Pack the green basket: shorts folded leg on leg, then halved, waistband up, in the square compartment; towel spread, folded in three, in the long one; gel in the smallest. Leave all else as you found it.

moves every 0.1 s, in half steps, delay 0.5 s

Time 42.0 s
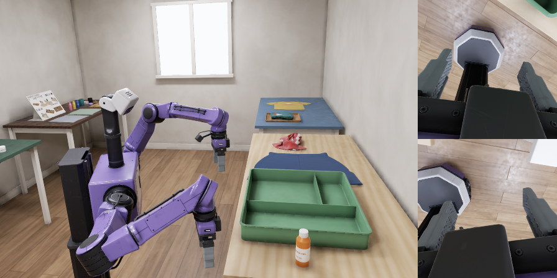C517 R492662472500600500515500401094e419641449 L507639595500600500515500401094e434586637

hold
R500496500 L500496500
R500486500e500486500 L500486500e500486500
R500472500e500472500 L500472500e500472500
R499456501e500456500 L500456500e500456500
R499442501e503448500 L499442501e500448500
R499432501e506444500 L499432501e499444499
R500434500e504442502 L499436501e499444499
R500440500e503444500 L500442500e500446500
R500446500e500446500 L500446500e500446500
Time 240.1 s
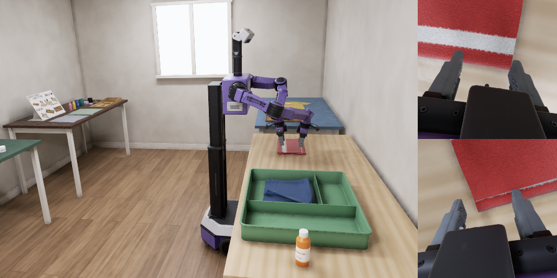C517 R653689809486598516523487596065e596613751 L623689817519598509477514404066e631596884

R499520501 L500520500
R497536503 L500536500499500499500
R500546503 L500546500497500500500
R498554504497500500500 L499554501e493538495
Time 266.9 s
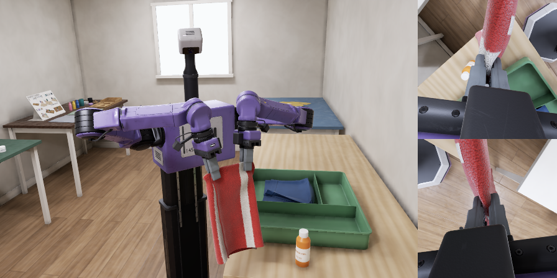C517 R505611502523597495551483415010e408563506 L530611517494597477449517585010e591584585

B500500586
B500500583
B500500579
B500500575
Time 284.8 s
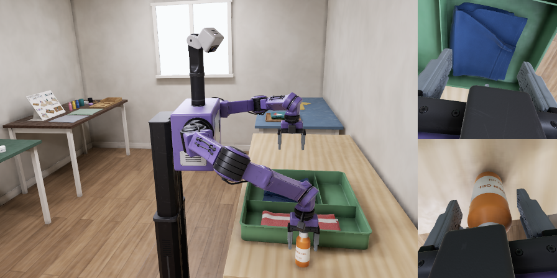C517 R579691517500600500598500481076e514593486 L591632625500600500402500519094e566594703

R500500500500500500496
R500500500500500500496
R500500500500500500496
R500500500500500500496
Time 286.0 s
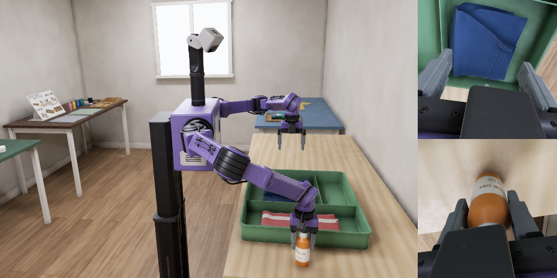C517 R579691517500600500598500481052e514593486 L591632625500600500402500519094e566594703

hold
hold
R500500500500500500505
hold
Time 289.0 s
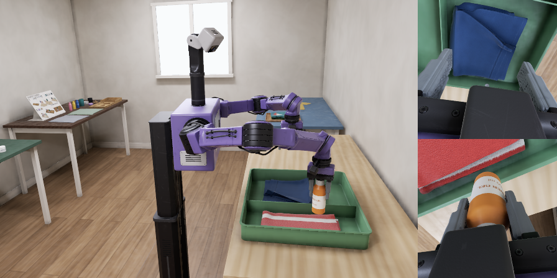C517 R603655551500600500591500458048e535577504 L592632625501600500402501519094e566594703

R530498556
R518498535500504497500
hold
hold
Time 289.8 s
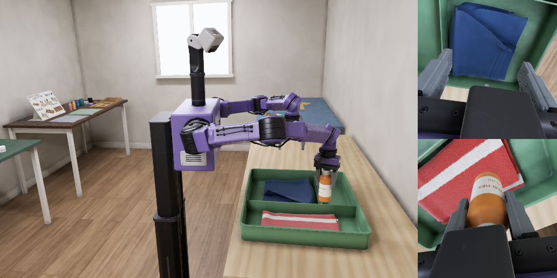C517 R616656573500600499585500447048e550579526 L592632625500600500402500519094e566594703

B508500516
B516500534
R504500504 L503502503 B524501551
L507504507 B530502564
B534502572
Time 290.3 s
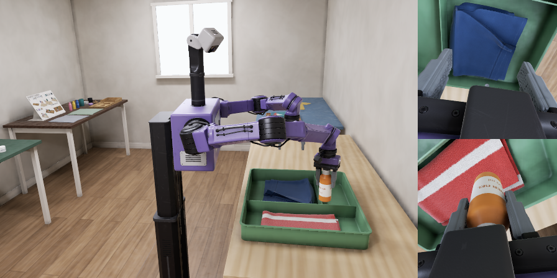C517 R616656574501600500585499447048e550579526 L591632625500600500402500519094e566594703

R503500506499500501500 B536502573
B534502569
B529502562
B523501548
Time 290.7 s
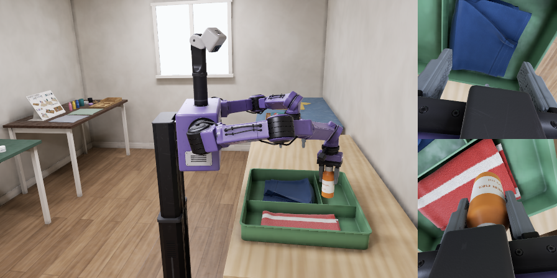C517 R624655584501600500588499453048e562579532 L595632633501600500401501512094e564594710

R494496497 B515501530
B507500513
R496496490 L496496493
hold
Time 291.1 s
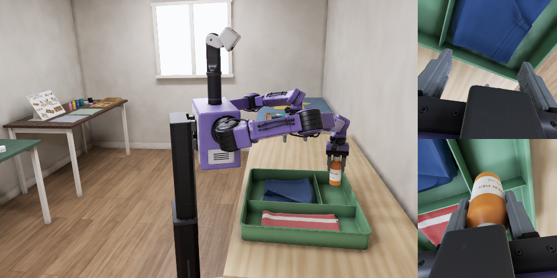C517 R642656615500600499596500472048e591579552 L604632657500600500400500492094e558594725

hold
hold
L503502503
hold
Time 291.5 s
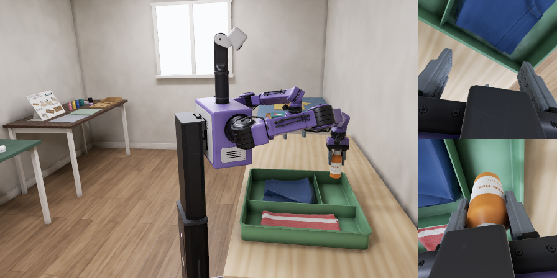C517 R648656632500600499598500482048e604579563 L606632670500600500402500482094e553594733

hold
hold
hold
hold
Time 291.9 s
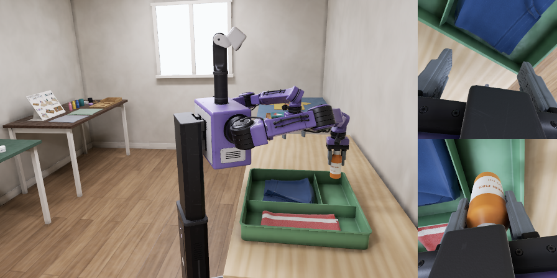C517 R647655630500600500598500481048e603579562 L605632669501600500402501482094e553594732

R500500500
R500510500
R500524500
R499544501
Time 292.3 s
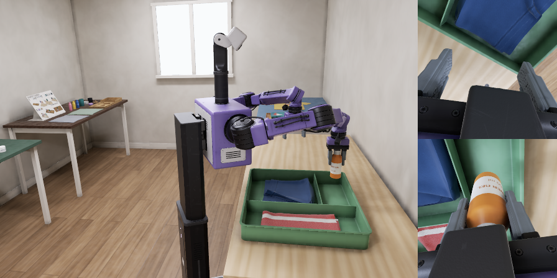C517 R648656630500600500598500481048e603579562 L606632669500600500402500482094e553594732

R500558503
R500568503
R500570503
R500570503e504542513
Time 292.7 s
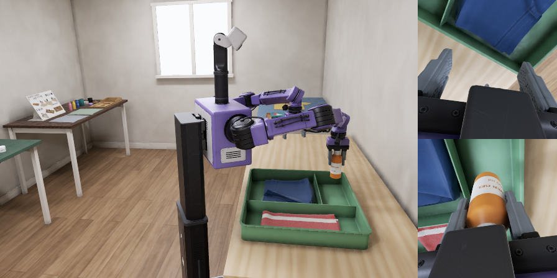C517 R648656630500600500598500481048e603579562 L606632669500600500402500482094e553594732

R499570501e502546509
R500570503
R500570503
R498560504501502499500
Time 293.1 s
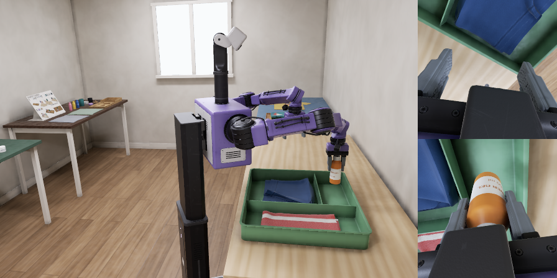C517 R648665631500600499598500481048e604583564 L606632669500600500402500482094e553594732

R499546501
R499526501
R500510500500500500500
hold
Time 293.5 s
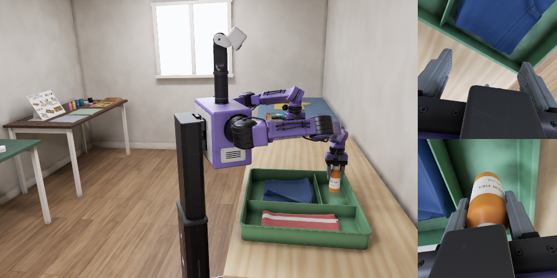C517 R648677631500600499598500481048e605591566 L606632669501600500402501482094e553593732

hold
hold
R500500500
R499502499
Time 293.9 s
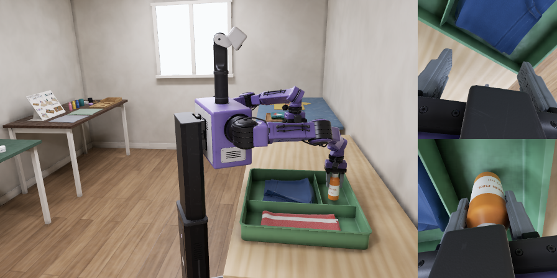C517 R648686632501600500598499480048e604595568 L606632669500600500402500482094e553594732

R499504499
R499506499
R500506500
R500506500
R499506501
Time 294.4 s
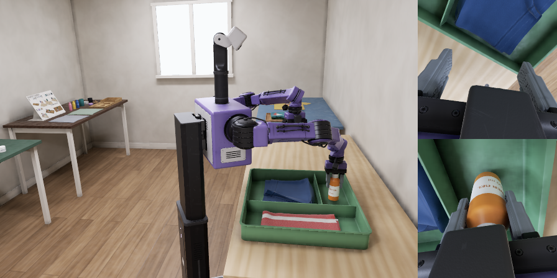C517 R648686632500600500598500481048e604596569 L606632669500600500402500482094e553594732

R499506501
R499506501
R500506500
hold
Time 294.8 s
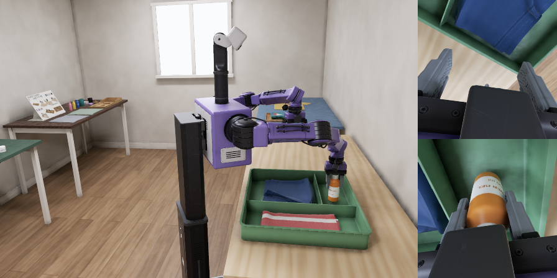C517 R648687631500600500598500481048e604596569 L606632669500600500402500482094e553593732

R500504500
R500504500
R500506500
R500506500
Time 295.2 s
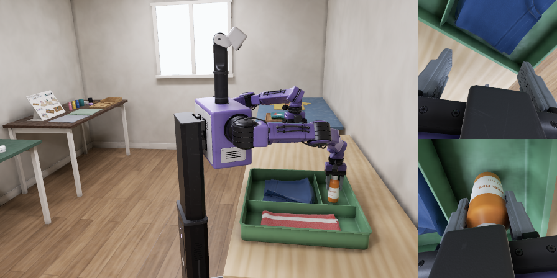C517 R648689632500600500598500481048e604597570 L606632669500600500402500482094e553593732

R500498500
hold
hold
hold
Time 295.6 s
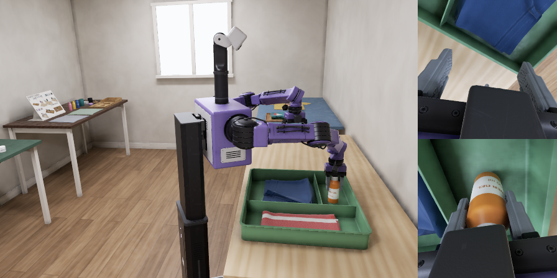C517 R648690632500600500598500481048e604598570 L606632669500600500402500482094e553593732

hold
hold
R499500499500500500511
hold
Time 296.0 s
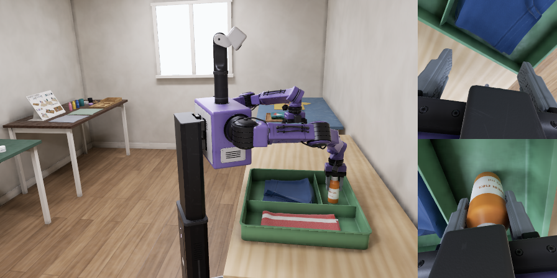C517 R648690632500600500598500481048e604598570 L606632669500600500402500482094e553594732

hold
hold
R500500500500500500514
hold
hold
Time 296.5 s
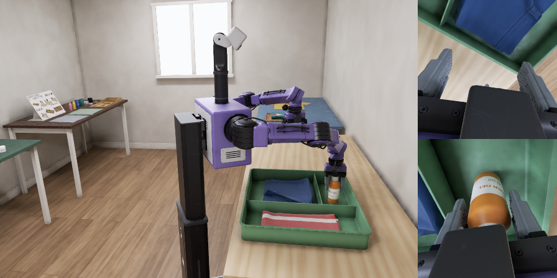C517 R648689632500600500598500481059e604598570 L606632669500600500402500482094e553593732

hold
hold
R500484500
R500462500
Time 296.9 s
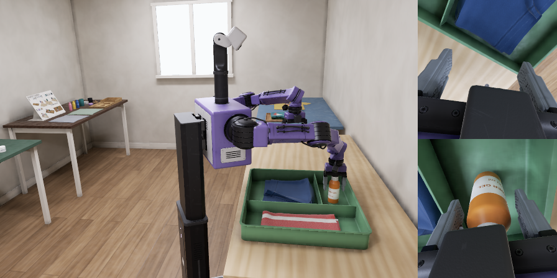C517 R648690632500600500598500481073e604598570 L606632669500600500402500482094e553593732

R500430500
R499406499
R497392500501500501500e501442475
R497390500e497442473
R495394494e497448473
R491398487e494444470
R478400474e491442454
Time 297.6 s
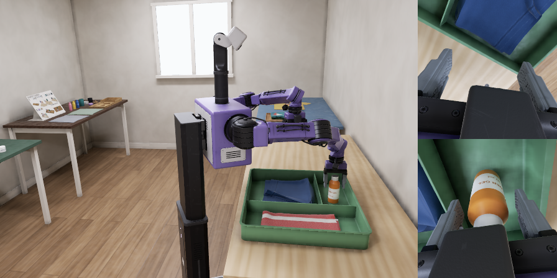C517 R648685632500600500598500481073e604594569 L606632669500600500402500482094e553594732

R468402459499500501520e486438440
R454406441e478438420
R445412428
R440422422
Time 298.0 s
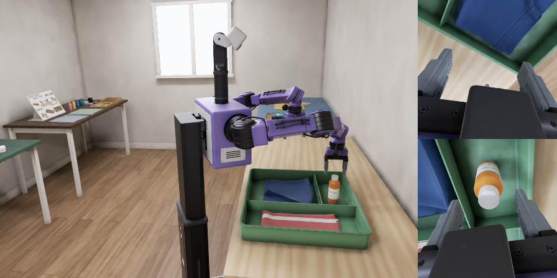C517 R647669632500600501598500481073e604584564 L606632669500600500402500482094e553594732

R438432421
R438442421
R440450422e457480409
R440458422
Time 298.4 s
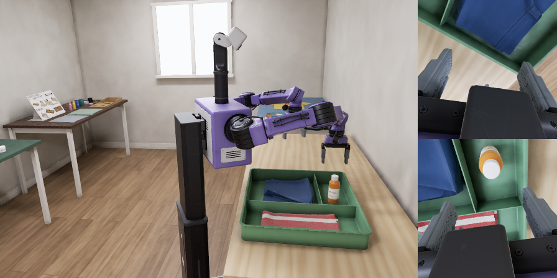C517 R643650626500600500598500481093e602574555 L606632669500600500402500482094e553593732

R438460421
R437464417
R436466415
R433470412
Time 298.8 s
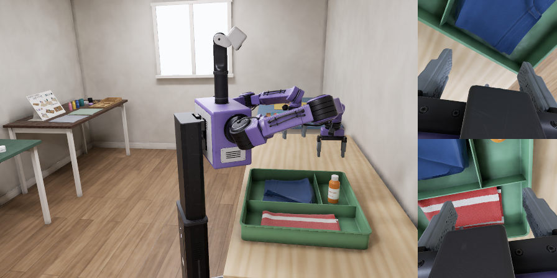C517 R633638613500600500598500481093e596566539 L606632669500600500402500482094e553594732

R430474409e429532408
R429480405e425552406
R428484404
R434490414
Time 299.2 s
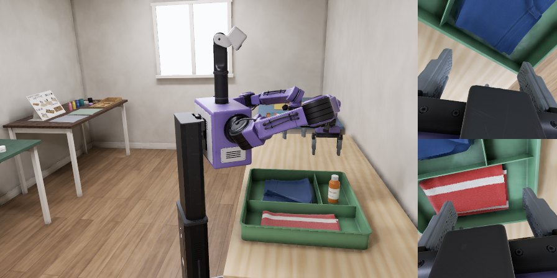C517 R623631600500600500598500481093e587564524 L606632669500600500402500482094e553594732

R445494431499500501500
R465498456
hold
hold
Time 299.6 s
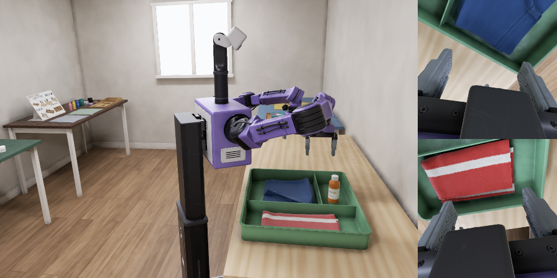C517 R611626585500600501598500481093e575568509 L606632669500600500402500482094e553594732

hold
hold
hold
hold
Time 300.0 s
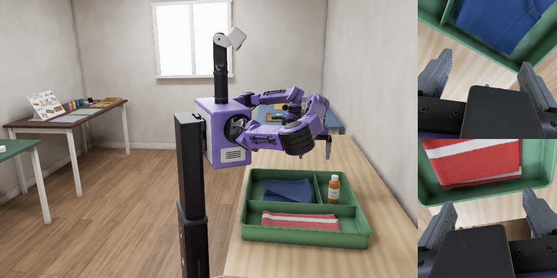C517 R602624573500600501598500481093e564579498 L605632668501600500402501482094e553594732

hold
hold
hold
hold
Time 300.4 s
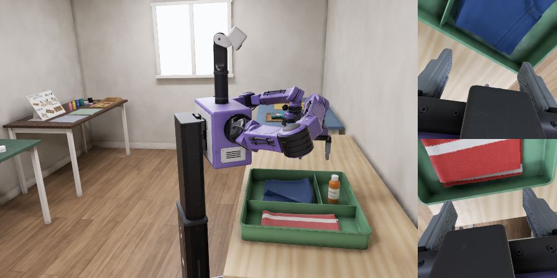C517 R601624572500600500598500481093e563580498 L606632669500600500402500482094e553594732

hold
hold
hold
hold
